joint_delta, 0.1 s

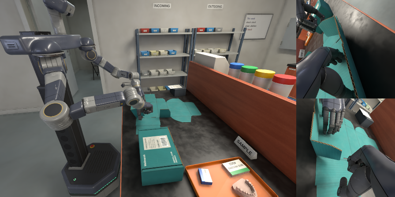R joints 57 62 -85 82 92 -59 -49, 520 -182 879, 5 9 -99, 44 89 10, 4, tips 17 24 107, 21 42 63, 6 44 75, -10 40 67, -21 39 60. L joints 42 50 -87 92 64 -56 -44, 479 36 836, 25 2 -97, -14 99 -2, 91, tips 15 6 124, 21 -99 125, 4 -99 125, -12 -100 122, -28 -99 105. Torso joints 581. Base. Camera 568 -870 1337, -3 90 -44, 100 2 -2

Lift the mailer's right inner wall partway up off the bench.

R447532535355574384306501t500500500i500500500m500500500r500500500l500500500 L517479483482500523461496t506498501i503502501m500500500r500500500l500499500 T499 B500500500
